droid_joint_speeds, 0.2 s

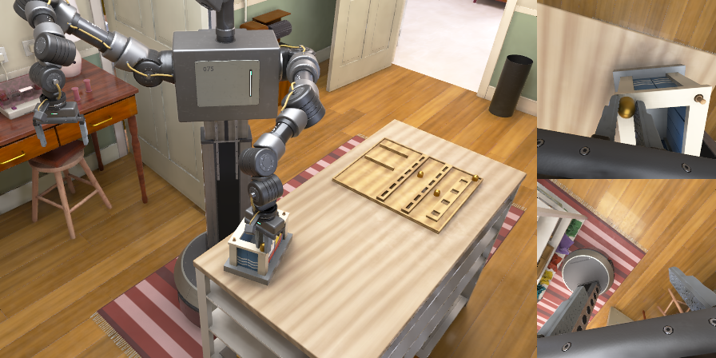R joints -2 128 2 123 -67 31 130, 339 -506 338, 0 0 -100, 0 -100 0, 110. L joints 98 -6 -123 50 -67 27 -79, 642 64 138, 2 0 -100, -74 -67 -1, 21. Torso joints 803. Base. Camera 1622 -84 1141, -79 12 -61, 13 99 3

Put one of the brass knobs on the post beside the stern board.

[0.14, -0.03, -0.06, 0.08, -0.04, -0.01, 0.00, 0.00, 0.14, 0.09, 0.13, 0.27, -0.09, -0.06, 0.07, 0.62, 0.001, 0.000, 0.000, 0.00]
